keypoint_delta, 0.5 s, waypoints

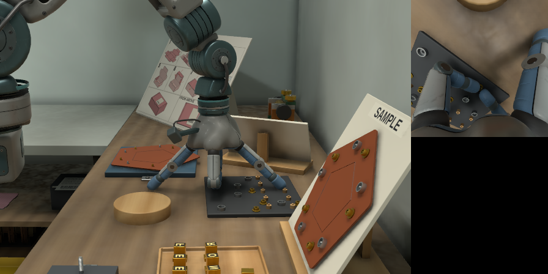R 21 360 939, 4 100 -1, 7 0 100, 6, tips 0 -13 128, 126 0 137, 0 13 128, -125 0 137. Base. Camera 358, 0 26 97, 100 0 0

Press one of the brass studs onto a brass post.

R500502500500500506499500493t500503499i496500503m500497499r504500504 B500500500
